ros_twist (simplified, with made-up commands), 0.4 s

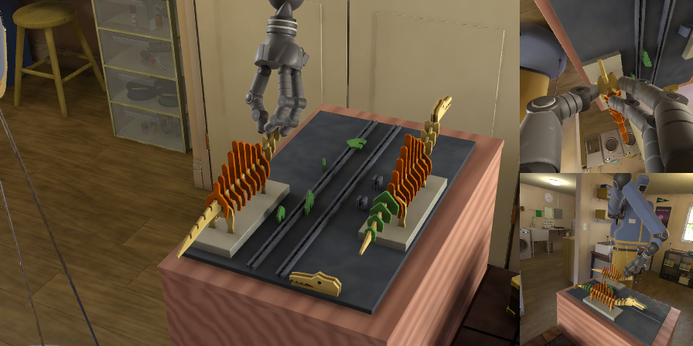R 657 -167 144, -29 -42 -86, 48 -84 24, 17, tips 0 -20 176, 15 24 178, -15 14 176. Base. Camera 284 -1552 927, 20 82 -53, 96 -27 -5

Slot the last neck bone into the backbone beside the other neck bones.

twist: {linear: {x: -0.001, y: -0.003, z: -0.014}, angular: {x: 0.08, y: -0.04, z: 0.07}}
gripper: {position: 0.002}
thumb: {thumb_x: 0.000, thumb_y: 0.000, thumb_z: 0.000}
index: {index_x: 0.000, index_y: 0.000, index_z: 0.000}
middle: {middle_x: 0.000, middle_y: 0.000, middle_z: 0.000}
cmd_vel: {linear: {x: 0.000, y: 0.000}, angular: {z: 0.000}}
